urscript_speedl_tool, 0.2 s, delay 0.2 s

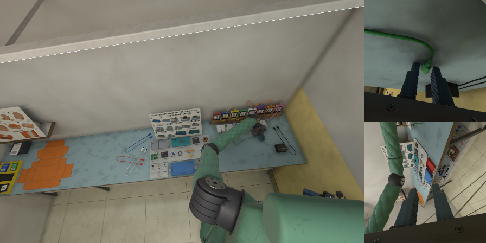R 581 1130 154, -72 43 55, 27 90 -35, 24. L 521 1404 616, 39 77 -50, 88 -15 45, 20. Base. Camera 1422, -10 85 51, 99 11 0

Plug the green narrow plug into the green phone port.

speedl(in_tool([0.000, 0.000, 0.000, 0.00, 0.00, 0.00]), a=5) # right
rq_move(199) # right
speedl(in_tool([0.000, 0.000, 0.000, 0.00, 0.00, 0.00]), a=5) # left
rq_move(255) # left
set_base([0.000, 0.000, 0.00])
